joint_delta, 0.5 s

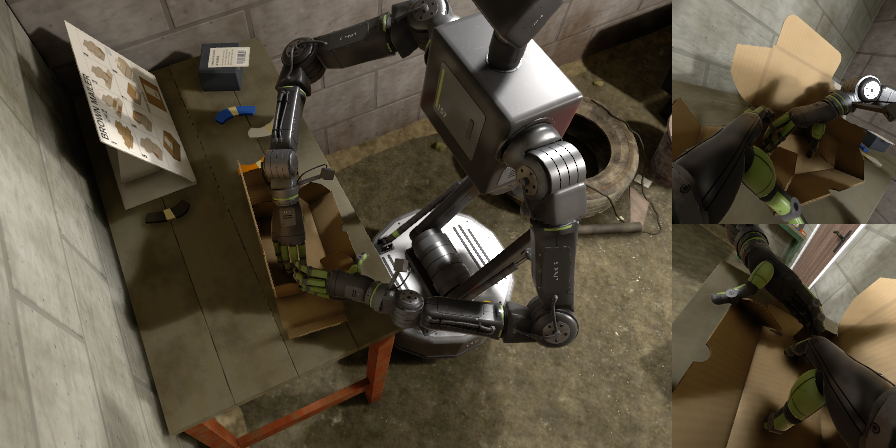R joints 63 30 -80 92 77 -49 -12, 470 -4 815, -3 5 -100, 35 94 3, 96, tips 13 -10 122, 21 104 125, 6 109 125, -13 107 122, -28 103 103. L joints 6 40 -30 107 105 -23 -7, 423 68 855, -2 -92 -39, -95 13 -27, 96, tips 13 36 106, 21 -129 107, 4 -130 108, -13 -130 104, -30 -125 84. Torso joints 396. Base. Camera 613 589 1995, -18 -45 -87, -91 41 -2

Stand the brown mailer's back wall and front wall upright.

R486498492489503506491496t509501501i500502500m499501500r500500500l500502500 L497487508487514488477500t496498501i500501501m500500500r497498498l501502502 B500500500
